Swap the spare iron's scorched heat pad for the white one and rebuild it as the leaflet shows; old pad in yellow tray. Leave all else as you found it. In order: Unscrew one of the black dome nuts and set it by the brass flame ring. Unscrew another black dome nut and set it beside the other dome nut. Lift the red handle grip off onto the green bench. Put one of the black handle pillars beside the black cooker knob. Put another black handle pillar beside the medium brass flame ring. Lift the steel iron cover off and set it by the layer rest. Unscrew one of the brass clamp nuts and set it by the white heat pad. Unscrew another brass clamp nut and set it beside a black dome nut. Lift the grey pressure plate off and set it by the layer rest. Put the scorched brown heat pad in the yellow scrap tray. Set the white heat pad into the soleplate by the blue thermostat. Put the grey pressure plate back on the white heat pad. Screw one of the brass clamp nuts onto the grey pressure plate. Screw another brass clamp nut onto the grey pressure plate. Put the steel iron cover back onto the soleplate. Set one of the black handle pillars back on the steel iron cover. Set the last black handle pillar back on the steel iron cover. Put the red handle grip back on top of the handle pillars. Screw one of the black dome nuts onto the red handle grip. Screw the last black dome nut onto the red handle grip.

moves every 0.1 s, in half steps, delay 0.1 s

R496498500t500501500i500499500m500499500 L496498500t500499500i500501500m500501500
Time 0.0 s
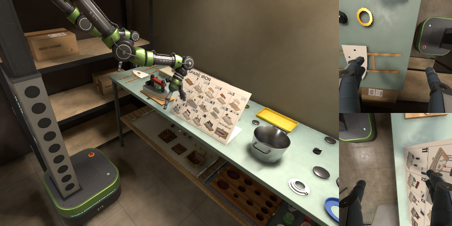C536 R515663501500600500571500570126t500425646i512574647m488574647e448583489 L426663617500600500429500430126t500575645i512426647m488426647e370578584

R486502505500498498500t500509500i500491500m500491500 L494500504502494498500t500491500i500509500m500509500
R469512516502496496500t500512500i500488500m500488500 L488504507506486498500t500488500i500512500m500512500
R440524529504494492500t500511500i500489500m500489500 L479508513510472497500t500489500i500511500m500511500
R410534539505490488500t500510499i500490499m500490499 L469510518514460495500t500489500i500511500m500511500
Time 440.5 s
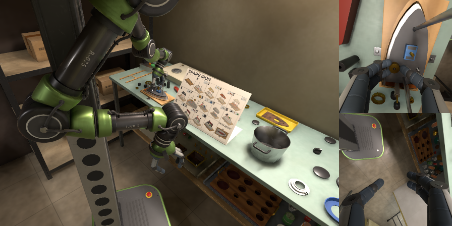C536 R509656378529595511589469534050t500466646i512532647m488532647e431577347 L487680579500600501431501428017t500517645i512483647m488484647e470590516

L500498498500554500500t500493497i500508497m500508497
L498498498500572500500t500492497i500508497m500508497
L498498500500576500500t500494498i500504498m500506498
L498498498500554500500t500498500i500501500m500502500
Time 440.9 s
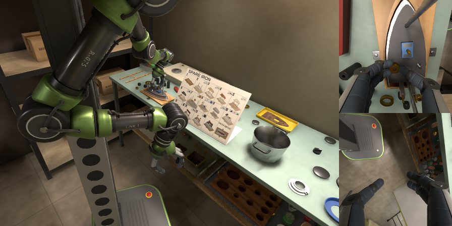C536 R509656378529595511589469534050t500466646i512532647m488532647e431577347 L487681579501600501415501447013t500516644i512486646m488486646e471591514

L500496498500524500500t500501500i500499500m500499500
L500498498500482500500t500502500i500498500m500497500
L500498498500448500500
L500498498500426500500t500501500
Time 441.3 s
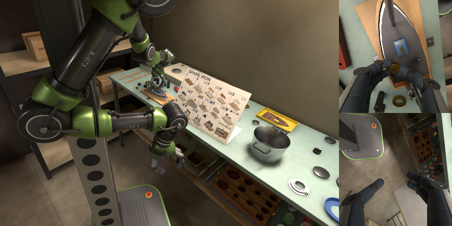C536 R509656378529595511589469534050t500466646i512532647m488532647e431577347 L487680579501600500408501462017t500518645i512485646m488484646e471592512

L500498498500422500500t500502501i500499501m500504500
L500498496500446500500i500499501
L498498498500472500500
Lt500497499i500502499m500501499
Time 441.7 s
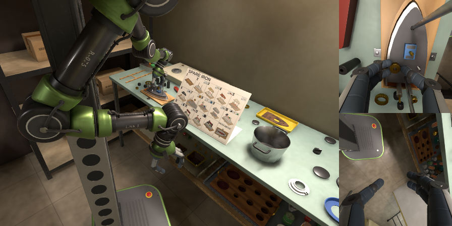C536 R509656378529595511589469534050t500466646i512532647m488532647e431577347 L487680579501600501430501429019t500520645i512483647m488484647e470590517

L498498496500504500500t500492497i500506497m500505497
L500498498500530500500t500487495i500510496m500509496
L500498498500554500500t500491497i500508498m500508497
L500496498500572500500t500494498i500506499m500507498
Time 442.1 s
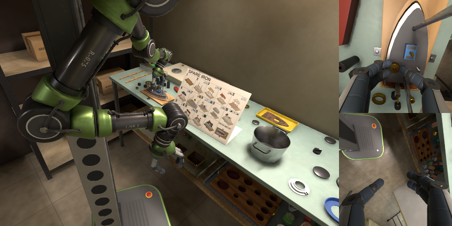C536 R509656378529595511589469534050t500466646i512532647m488532647e431577347 L487681579501600501425501434013t500516644i512486645m488485646e471591515

L498496498500574500500t500495498i500504499m500505498
L500498498500556500500t500498499i500501499m500502499
L500498498500526500500t500501500i500499499m500499500
L500498498502482500500m500499500
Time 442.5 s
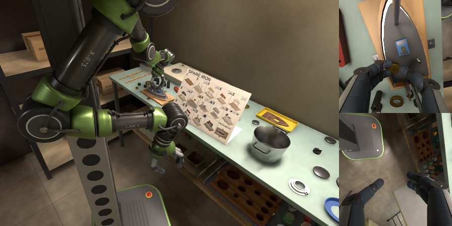C536 R509656378529595511589469534050t500466646i512532647m488532647e431577347 L486680579501600500406501465014t500516644i512486646m488485646e470593511

L500498496502448500500i500499500
L500498496500426500500
L500498498500422500500t500503501i500501501m500499500
L500498498500444500500i500502501
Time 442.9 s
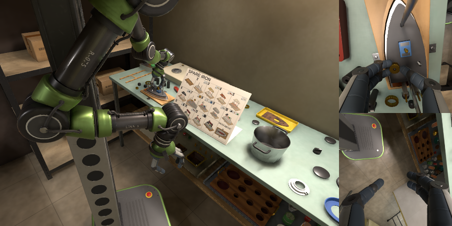C536 R509656378529595511589469534050t500466646i512532647m488532647e431577347 L487680579501600501419501441016t500517644i512484645m488484646e471591515

Li500503501
Lt500499500i500499500m500501500
L498498498500506500500t500494498i500503498m500505498
L498498498500530500500t500489496i500507497m500509497
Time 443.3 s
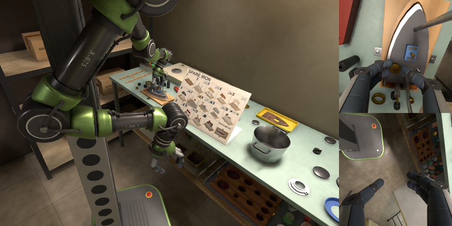C536 R509656378529595511589469534050t500466646i512532647m488532647e431577347 L487680579501600501431501427019t500520645i512485647m488483646e470590516

L498498498500554500500t500488495i500509496m500510496
L498498500500572500500t500493498i500506498m500506498
L498496500500574500500t500496499i500503499m500504499
L498496498500554502500t500499500i500501500m500501500
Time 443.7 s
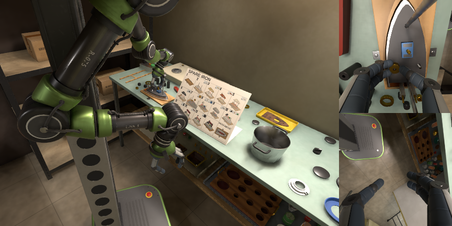C536 R509656378529595511589469534050t500466646i512532647m488532647e431577347 L487681579501600501415501447012t500516644i512487645m488486645e471592514

L500496498500524502500t500501500i500499500m500499500
L500498498500482500500t500501500i500499500m500499500
L500498498500448500500t500501500
L500498498500426500500
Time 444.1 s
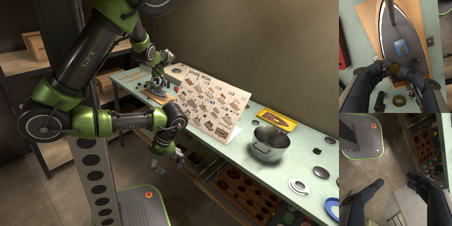C536 R509656378529595511589469534050t500466646i512532647m488532647e431577347 L487680579501600500406501465016t500517644i512485646m488484646e471593511

L500498498500422500500t500501501i500499501m500500501
L500498496500446500500t500497500i500502500m500502500
L498498496500472500500t500493498i500506498m500506498
Lt500495498i500504498m500505498
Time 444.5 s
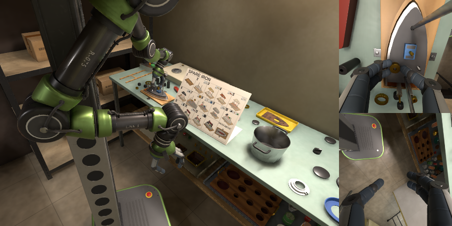C536 R509656378529595511589469534050t500466646i512532647m488532647e431577347 L487680579501600501428501430017t500518645i512484646m488483647e471590516

L498498498500504500500i500504498
L498498498500530500500t500496498i500505498m500506498
L498498498500556500500t500494498i500506498m500507498
L498498498500572500500
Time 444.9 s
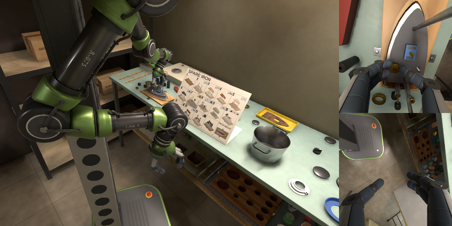C536 R509656378529595511589469534050t500466646i512532647m488532647e431577347 L487680579501600501425501434014t500516644i512486646m488484646e471591515

L498498498500574500500t500495499i500504499m500505499
L498496498500554500500t500499500i500501500m500502500
L498498498500524500500t500501500i500499500m500499500
L500498498502482500500i500499500
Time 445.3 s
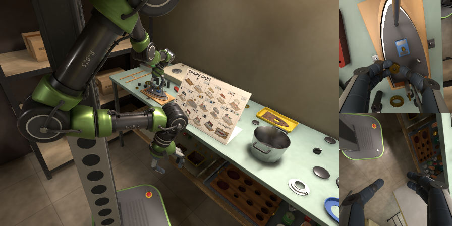C536 R509656378529595511589469534050t500466646i512532647m488532647e431577347 L486680579501600500405501468015t500516644i512485646m488484647e470593511

L500498498502448500500
L500498498500426500500
L500498498500422500500t500503501i500503501m500499500
L500498498500444500500
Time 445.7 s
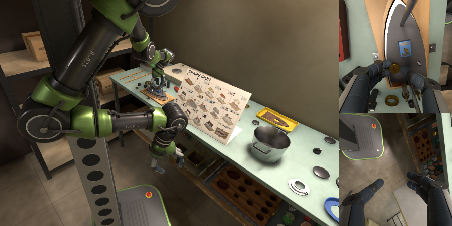C536 R509656378529595511589469534050t500466646i512532647m488532647e431577347 L487680579501600501419501441016t500517644i512485646m488483646e471591515

Lt500500501i500501500m500501500
Lt500495499i500502499m500505499
L498498498500506500500t500491497i500504497m500507498
L498498498500530500500t500494498i500503498m500505498
